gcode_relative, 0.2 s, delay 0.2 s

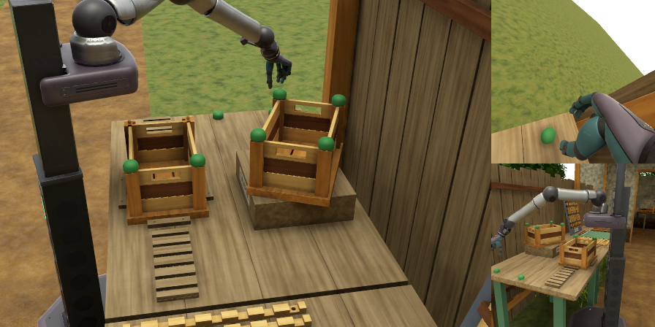R 748 249 136, 0 0 -100, 86 50 0, 53, tips 15 13 124, 23 81 126, 6 81 125, -10 40 66, -21 39 60. Base. Camera -212 -1546 977, 36 78 -51, 91 -42 1

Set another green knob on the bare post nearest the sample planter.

G91 G1 X-0.6 Y0.2 Z-12.8 A0.0 B0.0 C0.0 S53.0
